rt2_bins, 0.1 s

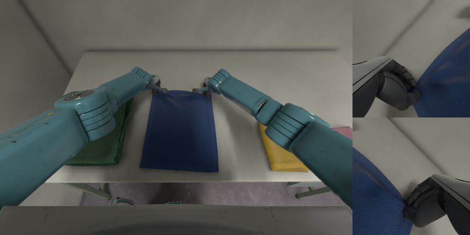R 636 -145 815, 0 0 -100, 100 -5 0, 8, tips 16 40 120, 20 60 123, 4 66 123. L 653 98 815, 2 0 -100, -99 13 -2, 11, tips 16 -38 120, 21 -61 123, 4 -67 123. Base. Head 0 57. Camera 114 0 1426, 54 0 -84, 0 -100 0

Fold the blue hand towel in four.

0 128 128 128 128 128 128 247 128 125 129 128 130 129 128 128 128 128 128 128 128 128 128 251 127 131 130 128 126 130 128 128 128 128 128 128 128 128
